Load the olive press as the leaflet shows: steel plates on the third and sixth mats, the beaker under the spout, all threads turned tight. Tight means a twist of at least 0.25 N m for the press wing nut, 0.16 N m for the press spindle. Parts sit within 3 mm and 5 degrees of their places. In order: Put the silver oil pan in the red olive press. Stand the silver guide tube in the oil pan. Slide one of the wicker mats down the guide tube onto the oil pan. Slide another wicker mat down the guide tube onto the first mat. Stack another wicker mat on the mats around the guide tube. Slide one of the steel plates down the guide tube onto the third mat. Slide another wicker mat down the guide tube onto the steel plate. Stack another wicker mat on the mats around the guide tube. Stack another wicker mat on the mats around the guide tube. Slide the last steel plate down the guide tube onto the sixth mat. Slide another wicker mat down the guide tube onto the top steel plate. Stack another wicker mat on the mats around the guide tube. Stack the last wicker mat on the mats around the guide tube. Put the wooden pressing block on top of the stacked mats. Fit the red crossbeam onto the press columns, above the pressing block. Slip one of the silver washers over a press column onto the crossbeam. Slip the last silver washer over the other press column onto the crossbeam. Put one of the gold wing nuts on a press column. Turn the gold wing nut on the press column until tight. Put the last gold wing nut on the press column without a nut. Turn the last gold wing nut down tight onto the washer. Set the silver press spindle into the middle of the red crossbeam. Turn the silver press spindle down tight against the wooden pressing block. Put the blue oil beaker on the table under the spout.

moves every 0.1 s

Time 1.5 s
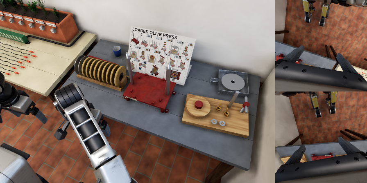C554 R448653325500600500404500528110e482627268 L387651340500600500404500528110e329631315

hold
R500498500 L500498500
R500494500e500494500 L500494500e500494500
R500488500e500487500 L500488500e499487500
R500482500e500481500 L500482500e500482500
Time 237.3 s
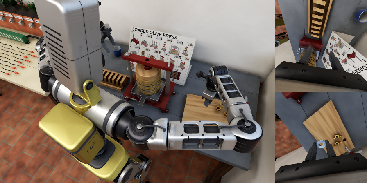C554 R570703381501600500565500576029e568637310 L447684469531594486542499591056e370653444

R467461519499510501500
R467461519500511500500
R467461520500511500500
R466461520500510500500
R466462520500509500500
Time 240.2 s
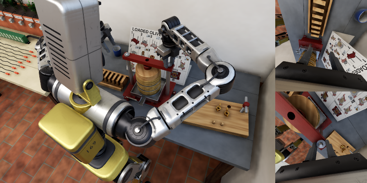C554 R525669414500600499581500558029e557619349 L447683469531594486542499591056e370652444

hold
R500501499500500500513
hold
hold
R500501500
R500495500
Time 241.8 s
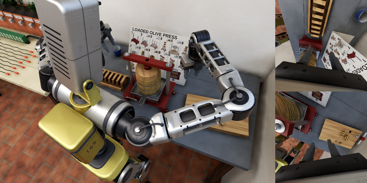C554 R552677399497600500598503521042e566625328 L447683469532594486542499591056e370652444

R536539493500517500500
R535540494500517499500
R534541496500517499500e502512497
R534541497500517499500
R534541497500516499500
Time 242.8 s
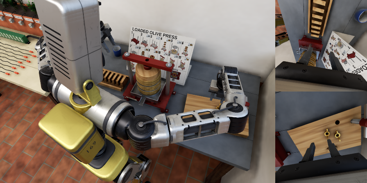C554 R590722392499600500591501459042e567644328 L447683469531594486542499591056e370653444

R518521496500509499500
R511511498500505499500
hold
hold
hold
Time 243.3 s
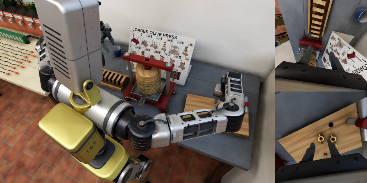C554 R595728390500600500587500452042e566647330 L447683469531594486542499591056e370653444

R500500500
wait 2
R500513501500501500500
R500525501500502500500
R499529500
R499525500
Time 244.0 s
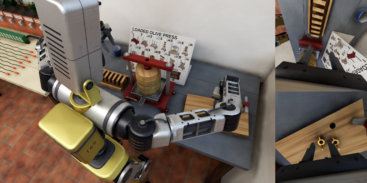C554 R595736391500600499587500450042e565652332 L447683469531594486542499591056e370653444

R499515500501500500500
R500505500
hold
hold
R500500500500500500460
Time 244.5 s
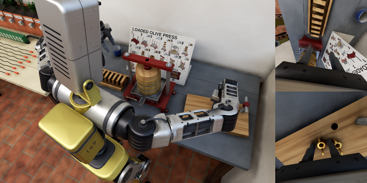C554 R595740391500600500587500450042e565654333 L447683469531594486542499591056e370653444

R500500500500500500460
R500500500500500500466
hold
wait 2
R500489501
R497477503500498500500
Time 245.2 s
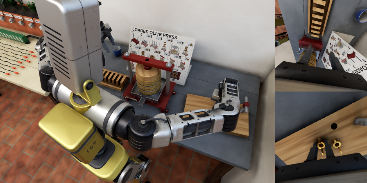C554 R595739391500600500587500450023e565653332 L447683469531594486542499591056e370653444

R489470510500493500500
R480469517500488500500
R474466522499485500500e499481507
R470463524499484501500e498480511
R468463524500484501500e498482513
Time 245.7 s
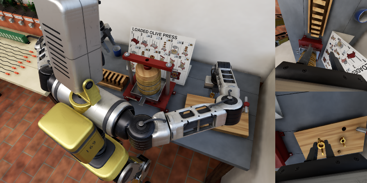C554 R582719402500600500596500473023e566643334 L447684469531594486542499591056e369652444

R468464524500484500500
R468463524500484500500
R468463524500483500500
R467464523500483501500
R466464523500484501500
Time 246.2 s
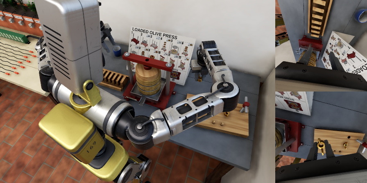C554 R565698415500600500600500505023e563635343 L447683469531594486542499591056e370653444

R465465522500484500500
R464465521500484500500
R463466520500484500500
R462467519500484500500
R460469518500484500500
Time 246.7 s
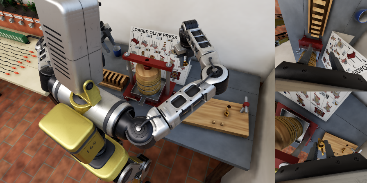C554 R545680427500600500594500535023e556626354 L447683469531594486542499591056e370653444

R459470517500484500500
R456472514500483501500e479483520
R454474512500483501500
R452479509500484500500
R450483507500484500500
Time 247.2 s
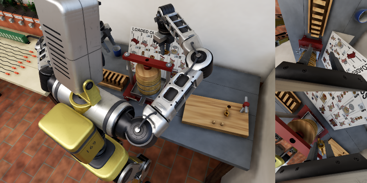C554 R522667434500600500580500560023e544618366 L447683469531594486542499591056e370653444

R448486505501483500500
R447489502501483500500
R447493500500484500500
R447495499500484501500
R449497499500484501500
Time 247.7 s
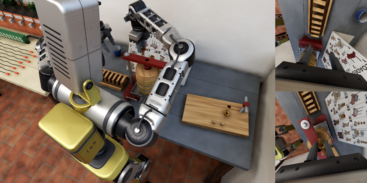C554 R490661436500600500554500584023e531615375 L447683469531594486542499591056e370653444

R454498499500486500500
R466499499500490500500
R478500499500493500500
R489500500
hold
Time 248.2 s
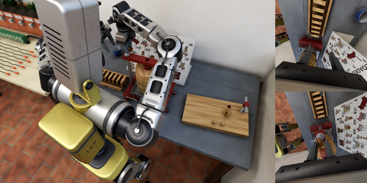C554 R477661436500600500541500591023e521615380 L447683469531594486542499591056e370653444

hold
hold
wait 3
R495504502
R490507504
R491507503
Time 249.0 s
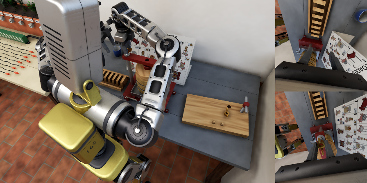C554 R474663437500600500542500591023e519616381 L447683469531594486542499591056e370653444

R497506501
R500506500
R500505500
R500506500
R500506499
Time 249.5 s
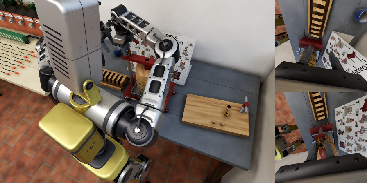C554 R474666437500600500541500591023e519617382 L447683469531594486542499591056e370653444

hold
hold
R500504500500500500540
R500504500500500500540
R500503500500500500540
R500500500500500500511
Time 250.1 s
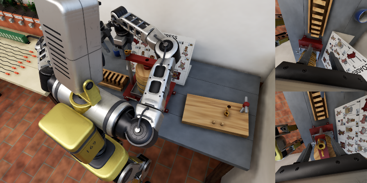C554 R474667437500600500541500591066e519618382 L447684469531594486542499591056e370653444

hold
hold
R500499499
R500498492
R500497485
R506498482
